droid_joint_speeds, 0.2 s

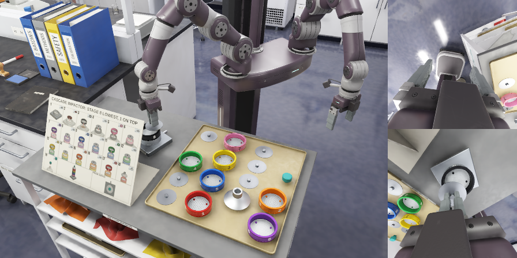R joints 88 45 -10 114 0 32 0, 73 -589 117, 0 1 -100, -100 -2 0, 12. L joints -21 32 22 91 0 36 21, 449 35 107, 0 0 -100, 0 -100 0, 94. Torso joints 706. Base. Camera 1050 -918 877, -70 36 -62, 49 87 -4

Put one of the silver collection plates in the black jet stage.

[0.14, 0.24, -0.01, -0.31, -0.02, 0.10, 0.02, 0.94, 0.00, 0.00, 0.00, 0.00, 0.00, 0.00, -0.01, 0.00, 0.000, 0.000, 0.000, 0.00]
